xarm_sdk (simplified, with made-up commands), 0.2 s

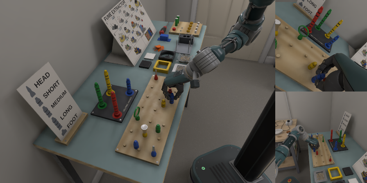R 322 -224 871, 0 -1 -100, 74 -67 1, 11, tips 15 34 124, 24 59 125, 6 60 125, -10 41 57, -21 41 51. Base. Camera 639 293 1487, -22 -69 -69, -93 36 -7
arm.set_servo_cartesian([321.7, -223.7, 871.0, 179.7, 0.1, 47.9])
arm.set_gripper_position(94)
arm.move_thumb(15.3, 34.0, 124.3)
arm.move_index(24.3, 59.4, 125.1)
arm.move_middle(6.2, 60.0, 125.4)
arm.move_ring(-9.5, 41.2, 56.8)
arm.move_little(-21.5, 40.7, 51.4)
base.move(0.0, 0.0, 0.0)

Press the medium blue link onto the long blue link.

arm.set_servo_cartesian([321.8, -223.7, 871.1, 179.6, 0.1, 47.9])
arm.set_gripper_position(0)
arm.move_thumb(16.1, 47.2, 120.2)
arm.move_index(23.2, 54.1, 123.3)
arm.move_middle(5.7, 53.2, 122.6)
arm.move_ring(-10.6, 42.1, 56.1)
arm.move_little(-21.2, 40.8, 51.2)
base.move(0.1, 0.0, 0.0)
